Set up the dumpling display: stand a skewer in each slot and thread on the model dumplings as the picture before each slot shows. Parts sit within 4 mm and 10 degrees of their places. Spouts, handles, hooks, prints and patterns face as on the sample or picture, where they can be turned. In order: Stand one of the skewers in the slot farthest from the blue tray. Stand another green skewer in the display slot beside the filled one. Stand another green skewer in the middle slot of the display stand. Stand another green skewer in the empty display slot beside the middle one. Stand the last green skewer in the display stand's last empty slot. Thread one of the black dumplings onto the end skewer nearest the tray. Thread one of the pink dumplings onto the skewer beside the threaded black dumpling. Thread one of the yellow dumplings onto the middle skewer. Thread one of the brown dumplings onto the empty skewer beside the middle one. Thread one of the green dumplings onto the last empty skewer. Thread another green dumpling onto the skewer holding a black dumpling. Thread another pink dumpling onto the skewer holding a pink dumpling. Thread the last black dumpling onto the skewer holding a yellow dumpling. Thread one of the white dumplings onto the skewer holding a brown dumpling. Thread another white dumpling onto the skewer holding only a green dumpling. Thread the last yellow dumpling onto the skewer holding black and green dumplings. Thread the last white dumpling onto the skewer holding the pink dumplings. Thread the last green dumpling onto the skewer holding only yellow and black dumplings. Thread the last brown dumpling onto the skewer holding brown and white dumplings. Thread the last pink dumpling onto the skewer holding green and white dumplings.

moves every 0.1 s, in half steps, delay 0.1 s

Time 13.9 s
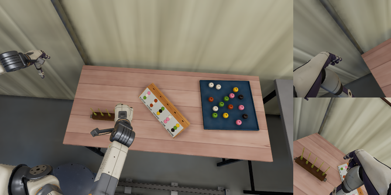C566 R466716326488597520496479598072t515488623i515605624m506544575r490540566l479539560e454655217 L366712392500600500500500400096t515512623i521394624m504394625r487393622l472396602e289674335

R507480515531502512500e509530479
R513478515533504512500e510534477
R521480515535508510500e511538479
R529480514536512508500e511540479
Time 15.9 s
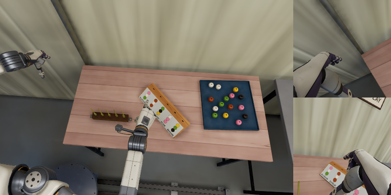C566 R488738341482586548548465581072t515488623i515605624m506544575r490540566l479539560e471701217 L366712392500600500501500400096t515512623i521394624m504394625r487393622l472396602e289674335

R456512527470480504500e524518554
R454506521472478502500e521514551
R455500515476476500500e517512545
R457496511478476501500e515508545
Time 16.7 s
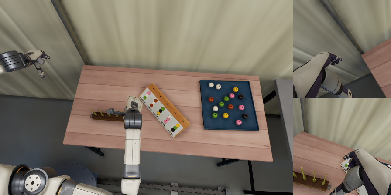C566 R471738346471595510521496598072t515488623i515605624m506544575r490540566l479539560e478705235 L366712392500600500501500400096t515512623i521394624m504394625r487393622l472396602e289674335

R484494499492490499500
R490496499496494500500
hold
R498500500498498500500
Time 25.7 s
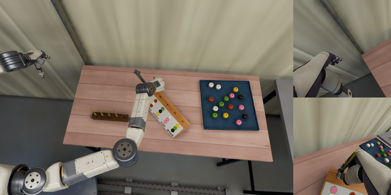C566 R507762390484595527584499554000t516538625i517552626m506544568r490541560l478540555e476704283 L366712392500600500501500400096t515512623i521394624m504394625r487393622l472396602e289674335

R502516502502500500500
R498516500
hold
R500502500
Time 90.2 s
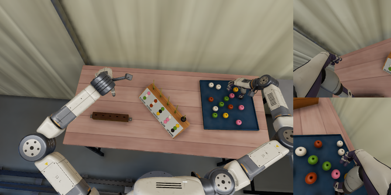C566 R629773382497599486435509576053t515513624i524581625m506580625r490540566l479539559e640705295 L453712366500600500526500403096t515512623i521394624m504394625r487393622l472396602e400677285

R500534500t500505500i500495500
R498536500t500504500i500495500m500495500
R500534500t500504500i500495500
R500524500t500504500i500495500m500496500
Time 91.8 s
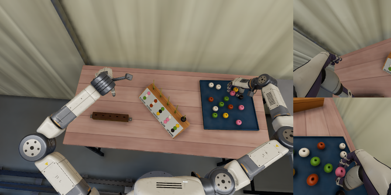C566 R624768381499599485428509568025t515526624i524566625m506567625r490540563l479539557e640704294 L453712366500600500526500403096t515512623i521394624m504394625r487393622l472396602e400677285

R412434474500478500500t500507499m500497499l501501498
R402444471500478502500i500495499r500500497l500500498
R398452467500480502500t501508498m500496499r500500497l500500498
R398458465498482500500l500500498
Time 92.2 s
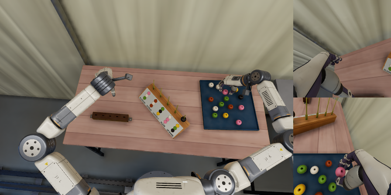C566 R604755375501599486418509556025t514526624i524565625m506566625r490540560l479540555e642703292 L453712366500600500526500403096t515512623i521394624m504394625r487393622l472396602e400677285

R396460465498484500500t501509498r500501497l500501498e498488506 Le500500500
R394460465500484502500l500501498e493486514
R394462465500484502500
R396464463500484500500i499495499r499501499l500501499
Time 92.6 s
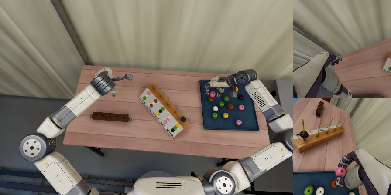C566 R582747368503599486412509546024t515526624i524565625m506566625r491541557l479541552e641700294 L453712366500600500526500403096t515512623i521394624m504394625r487393622l472396602e400677285

R396464463500484500500
R396464463498484502500
R396464463498484502500t501508498r500501499l500501499e475482538
R396462463500484500500e469476544
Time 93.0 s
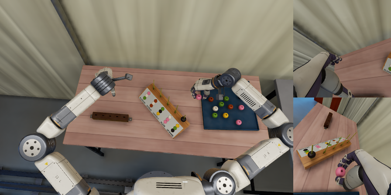C566 R561739360504599486407509535024t515526624i524565626m506566625r490542557l478542552e636698301 L453712366500600500526500403096t515512623i521394624m504394625r487393622l472396602e400677285

R398462465500486500500e465474546
R402464465500486502500
R420470473500488502500
R441478480500490500500
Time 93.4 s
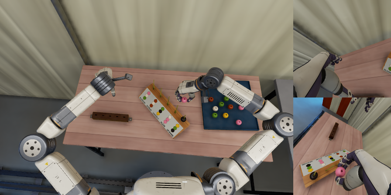C566 R541732353506599487404509526024t515526624i524565626m506566625r490543556l478542551e629693310 L453712366500600500526500403096t515512623i521394624m504394625r487393622l472396602e400678285

R467486488
R486494495
R498498500500500502500
hold
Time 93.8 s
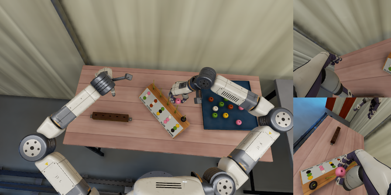C566 R536730351506599487403509524024t515526624i524565626m506566625r490543556l478542551e626692313 L453712366500600500526500403096t515512623i521394624m504394625r487393622l472396602e400678285

hold
R504514498
R510526497
R510530497
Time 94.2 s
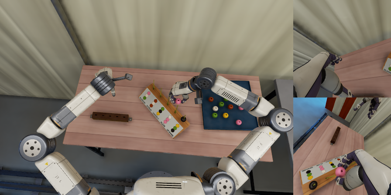C566 R537733351506599487403509524024t515526624i524565626m506566625r490543556l478542551e627693312 L453712366500600500526500403096t515512623i521394624m504394625r487393622l472396602e400678285

R506530498
R500528500
R500528500
R500532500
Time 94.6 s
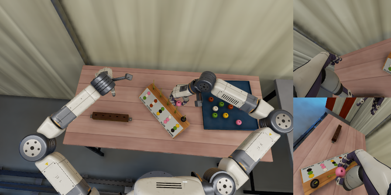C566 R538739351506599487403509524024t515526624i524565626m506566625r490543556l478542551e628695311 L453712366500600500526500403096t515512623i521394624m504394625r487393622l472396602e400678285

R498538500
R498554498
R496568498t502508498r500501500e500514502
R496576498e498514504
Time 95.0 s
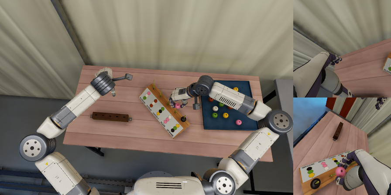C566 R538750351506599486403509524024t515526624i524565626m506566625r490543556l478542551e628698312 L453712366500600500526500403096t515512623i521394624m504394625r487393622l472396602e400678285

R496570498
R498554498
R500534500
R500518500
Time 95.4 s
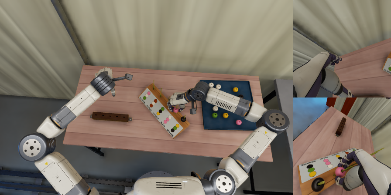C566 R537761350506599486403509523024t515526624i524565626m506566625r490543556l478542551e628701312 L453712366500600500526500403096t515512623i521394624m504394625r487393622l472396602e400677285

R500506500
hold
hold
hold
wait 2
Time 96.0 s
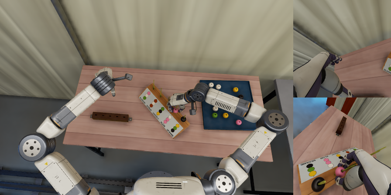C566 R537762350506599487403509524024t516526624i524565626m506566625r490543556l478542551e628702312 L453712366500600500526500403096t515512623i521394624m504394625r487393622l472396602e400677285

hold
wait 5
Rt500508499m500496498
hold
hold
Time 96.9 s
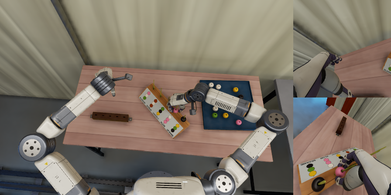C566 R537762350506599487403509524024t515526624i524565626m506565625r490543556l478542551e628702312 L453712366500600500526500403096t515512623i521394624m504394625r487393622l472396602e400677285

hold
hold
hold
hold
hold
hold
hold
hold
hold
hold
hold
hold
hold
hold
hold
hold
hold
Rm500497499
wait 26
Ri499495498m500498500
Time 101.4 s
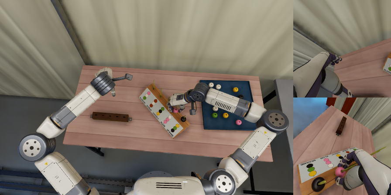C566 R537762350506599487403509524024t515526625i524565626m506566625r490543556l478542551e628702312 L453712366500600500526500403096t515512623i521394624m504394625r487393622l472396602e400677285

Rt501507499i499496499
R500500500500502500500t500503500i500499500m500499500
R500500500500504500500t500499500i500501500m500501499
R500502500500506500500t500497500i500503500m500503500
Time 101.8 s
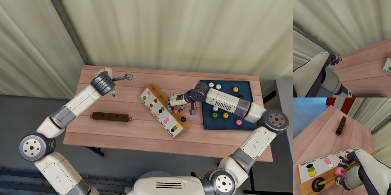C566 R537762350505599486404509525026t515525625i524565626m506566625r490543556l478542551e628702312 L453712366500600500526500403096t515512623i521394624m504394625r487393622l472396602e400677285

R500500502500506500500t500495500i500505500m500505500
R500484500t500486500i500517500m500515501r500500503l500500502
R500464500500502500500t500489500i500514500m500512500r500498506l501498505
R504436504500508500500r500499504l501497505
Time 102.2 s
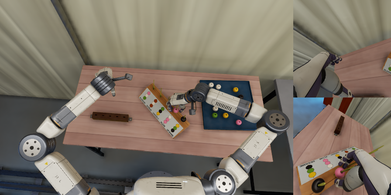C566 R537759351505599486404509528050t514514625i524579626m506579625r490543559l478542553e629701312 L453712366500600500526500403096t515512623i521394624m504394625r487393622l472396602e400677285

R507416509500514500500r500498505l500499504
R519414515500518500500m500501500r500499504l500500502
R533430522500520500500r500498503l500500502e513476481
R554460530500522500500r500499503
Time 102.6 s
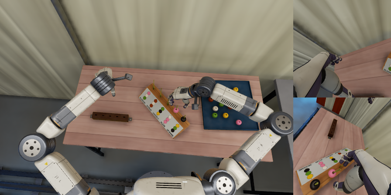C566 R541742354503599486408509539055t514512625i524582626m506581625r490541564l478540557e631696308 L453712366500600500526500403096t515512623i521394624m504394625r487393622l472396602e400677285

R572488533498524500500l500500502
R590516528498522500500l500500501
R599536519500518500500
R602546511500516500500l501499501
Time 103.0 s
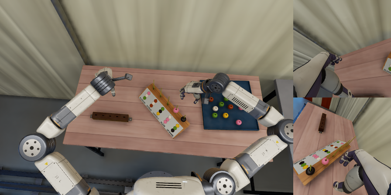C566 R558744359501599485416509553055t514512625i524582625m506581625r490540566l478540559e638699298 L453712366500600500526500403096t515512623i521394624m504394625r487393622l472396602e400677285

R598550503500514500500
R596552496500512498500
R599552491500512498500
R599552487500510500500
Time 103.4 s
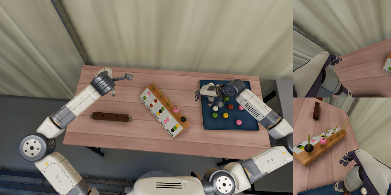C566 R579755359500599485421509561055t514512625i524582625m506581625r490540566l479539559e645703285 L453712366500600500526500403096t515512623i521394624m504394625r487393622l472396602e400677285

R597552483500510500500
R596550480500508500500
R596550476500508500500
R592546476500508498500e512510447 Le500500500
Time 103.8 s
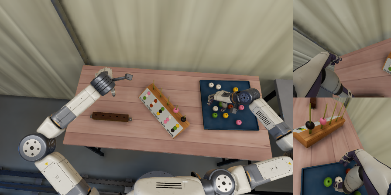C566 R599765354498599485425508566055t514512625i524582625m506581625r490540566l479539559e648704273 L453712366500600500526500403096t515512623i521394624m504394625r487393622l472396602e400677285

R584542476500506498500
R563532480500504500500
R545524485500504500500
R522512493
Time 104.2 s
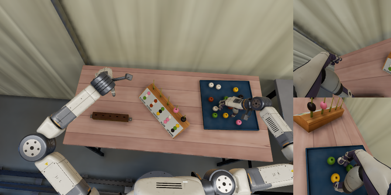C566 R613772350498599485428509569055t514512625i524582625m506581625r490540566l479539559e649705265 L453712366500600500526500403096t515512623i521394624m504394625r487393622l472396602e400677285

hold
hold
R500510500t501505500i500495500m500496500
R500522500m500495500
R500532500i500495500
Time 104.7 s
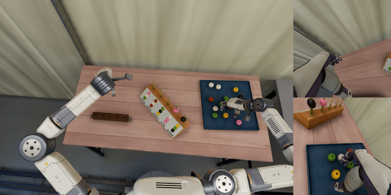C566 R614774350498599485428509569051t515514625i524579626m506579625r490540566l479539559e649705265 L453712366500600500526500403096t515512623i521394624m504394625r487393622l472396602e400677285

R498536502t500504500i500495500m500495500
R498534500t500505500i500495500m500495500
R500526500i500494500
R500514500t500505500i500494500m500496500
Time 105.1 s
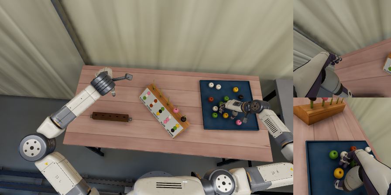C566 R614781350498599485428509569039t515519625i524573626m506573625r490540566l479539559e649705267 L453712366500600500526500403096t515512623i521394624m504394625r487393622l472396602e400677285

R500504500t500505500i500494500m500496501
Rt500505500i500494500m500496501
Rt500506500i500494500m500495500
Rt500506500i500494500m500494500
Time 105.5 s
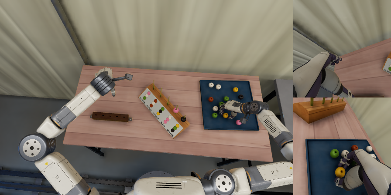C566 R614782350498599485428509569028t515524625i524566626m506568626r490540566l479539559e649705268 L453712366500600500526500403096t515512623i521394624m504394625r487393622l472396602e400677285

Rt500501499i499499499m500494499
R500492500500498500500t500504499i499497499m500499499
R498476500500496500500t501509498i499495499m500499499r500500499l500500499
R484458503500490500500t501514497i499494499m500498499r500500497l500500497
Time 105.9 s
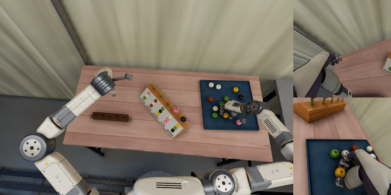C566 R614781350498599485427509568026t515524625i524565626m506565625r490540566l479539559e649705267 L453712366500600500526500403096t515512623i521394624m504394625r487393622l472396602e400677285

R462446503500482500500m500496499l501500497
R437440508500478500500t501511497i499493498r500500497
R419440513500480500500t501510498m500495498r500500497l501501498
R409444514500482500500r500500497l500500498
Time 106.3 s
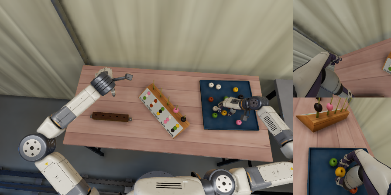C566 R605770351500599485419509559024t515526624i524565626m506566626r490540563l479539556e649704271 L453712366500600500526500403096t515512623i521394624m504394625r487393622l472396602e400677285

R407446516500484500500
R407450516500484500500t501511498m500496499r500500497l500500498
R405450516500486500500
R405452516500488500500
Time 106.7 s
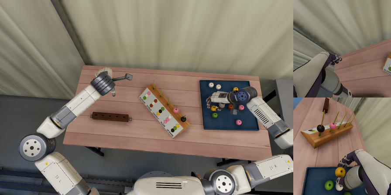C566 R586759354502599486413509549024t515526625i524565626m506565625r491540560l479539554e645703283 L453712366500600500526500403096t515512623i521394624m504394625r487393622l472396602e400677285

R403452515498488502500r500501498l500501498
R403454515500486502500e467480572 Le500500500
R405456516500486500500e461472572
R405454518500488500500r499501499l500501499e455472573
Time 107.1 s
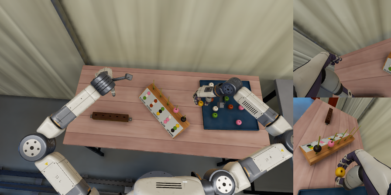C566 R565749358503599486409509540024t515526625i524565626m506565625r491540557l479540552e639699297 L453712366500600500526500403096t515512623i521394624m504394625r487393622l472396602e400677285

R403454517500488500500
R403454517500488502500
R403454515500488502500t502511497r500502499
R409458516500488500500
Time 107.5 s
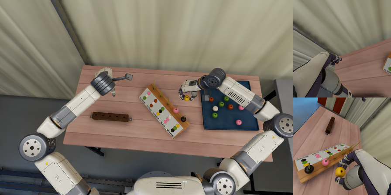C566 R545739361504599486406509532024t515526625i524565626m506565625r490541557l478541551e627694312 L453712366500600500526500403096t515512623i521394624m504394625r487393622l472396602e400677285

R413458514502488500500
R429466511500490500500e447478543
R451476509500494502500e462482528
R474488506e477486514
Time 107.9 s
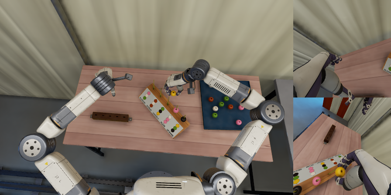C566 R528731364506599486403509524024t515526624i524565626m506565625r490543556l478541551e616690322 L453712366500600500526500403096t515512623i521394624m504394625r487393622l472396602e400677285

R490496501e492496505
hold
hold
R502502500500498500500
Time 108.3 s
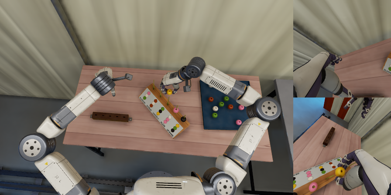C566 R526730364505599486403508524024t515526624i524565626m506565625r490543556l478541551e615689323 L453712366500600500526500403096t515512623i521394624m504394625r487393622l472396602e400677285

R502514498
R504526494
R504532494
R502528496
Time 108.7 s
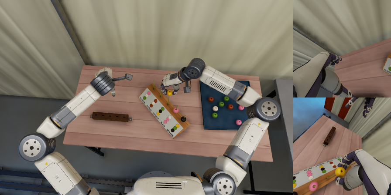C566 R527734364505599486403508523024t515526624i524565626m506565625r490543556l478541551e616691322 L453712366500600500526500403096t515512623i521394624m504394625r487393622l472396602e400677285

R500528500
R500528500
R502532500
R502540500
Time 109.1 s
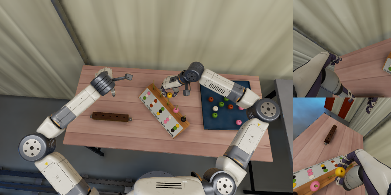C566 R527740364505599486403508523024t515526624i524565626m506565625r490543556l478541551e616694322 L453712366500600500526500403096t515512623i521394624m504394625r487393622l472396602e400677285

R500554500
R500568500e500520502
R500574500e500520502
R500570500e500520502
